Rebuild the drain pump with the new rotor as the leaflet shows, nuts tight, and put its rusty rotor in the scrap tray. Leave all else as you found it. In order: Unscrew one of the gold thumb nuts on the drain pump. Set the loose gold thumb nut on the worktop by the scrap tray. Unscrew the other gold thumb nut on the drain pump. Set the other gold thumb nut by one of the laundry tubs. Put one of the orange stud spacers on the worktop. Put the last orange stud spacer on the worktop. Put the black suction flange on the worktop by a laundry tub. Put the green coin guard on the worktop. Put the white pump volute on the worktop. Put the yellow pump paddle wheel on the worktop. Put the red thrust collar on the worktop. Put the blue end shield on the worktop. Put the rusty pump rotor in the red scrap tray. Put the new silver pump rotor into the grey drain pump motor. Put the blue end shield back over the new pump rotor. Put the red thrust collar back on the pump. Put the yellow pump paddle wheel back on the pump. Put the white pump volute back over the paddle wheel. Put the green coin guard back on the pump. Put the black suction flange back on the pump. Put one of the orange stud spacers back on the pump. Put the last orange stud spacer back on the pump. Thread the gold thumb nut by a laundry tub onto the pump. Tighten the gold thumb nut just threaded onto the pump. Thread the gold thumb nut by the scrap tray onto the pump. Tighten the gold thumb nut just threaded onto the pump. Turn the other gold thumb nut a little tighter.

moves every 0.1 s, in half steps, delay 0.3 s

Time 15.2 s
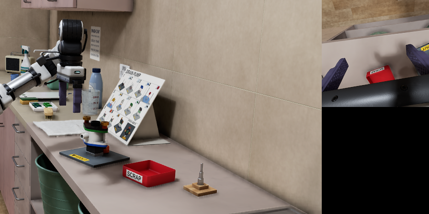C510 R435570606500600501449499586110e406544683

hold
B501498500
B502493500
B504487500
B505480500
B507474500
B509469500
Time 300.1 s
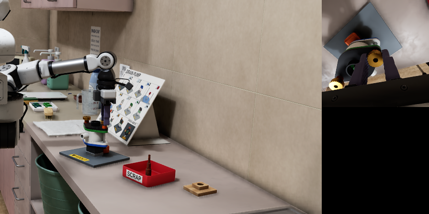C510 R454596678500600500526499403026e366559674

R497500503502610500500e498498499
R497500503504610499500e498496499
R497500505504610499500e496500499
R497500505502610500500e498504500
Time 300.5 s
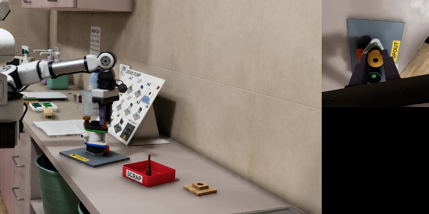C510 R454596678500600499446499416026e366559674

R499500504502610500500e498498499
R499502504502610500500e498498499
R499502504502610500500e495494497
R499502504501610498500
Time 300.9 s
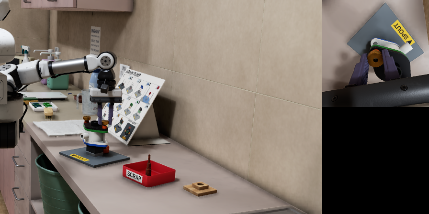C510 R453596678500600499401499483026e367559674

R499502504501608498500e499508502
R501502504501610498500e496500499
R501502504501602498511
R501502504501564498500
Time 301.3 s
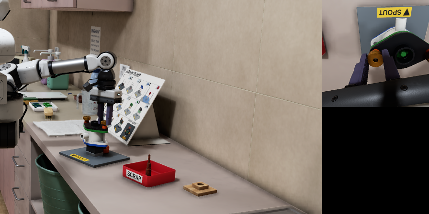C510 R453597678499600499421500561026e367559674

hold
hold
R500500500500500500500
hold
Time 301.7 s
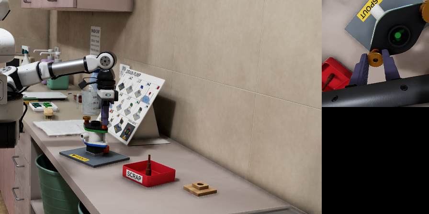C510 R453597678500600499477500597026e367561675

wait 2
R502500500500454500500
R502500500500408500500
R500500500500392500500e490460484
R498498500500392498500
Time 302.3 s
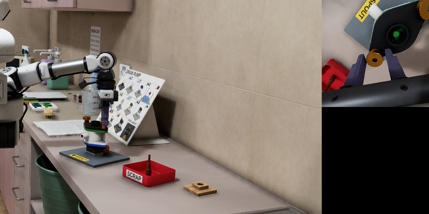C510 R453597678500600500478500598037e367561675

R498498500500392500500
R500500500500392500500e498476490
R500500500500390498500e499490496
R500500500498390499500e500502500
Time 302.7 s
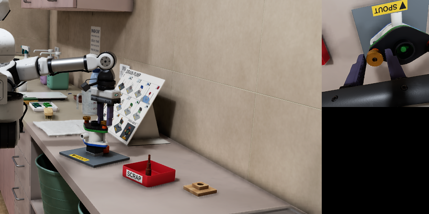C510 R453597678500600500418500557037e365554672

R500500500498392499500e500502500
R502500500500392500500e500502502
R500500500500390500500e500498500
R500500500498390500500e500502500
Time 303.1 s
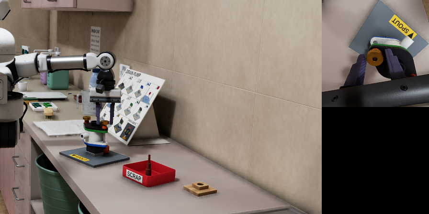C510 R453597678500600500402500479037e365551671

R500500500498392499500e500498498
R500500500500392500500e500500500
R500500500500390500500e500498500
R500500500500390500500e500502502
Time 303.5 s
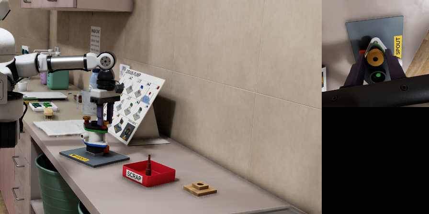C510 R453597678500600500448500414037e365551671

R500500500500392500500e500500500
R500500500500392498500e500502500
R500500500500390498500e498498499
R500500500498390500500e500500500
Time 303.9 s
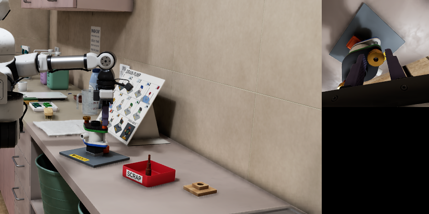C510 R453597678500600500527500404037e365550671

R500500500498392500500e502498500
R500500500500392500500e500502500
R500498500500390500500e500498500
R500500500500390500500e500502502
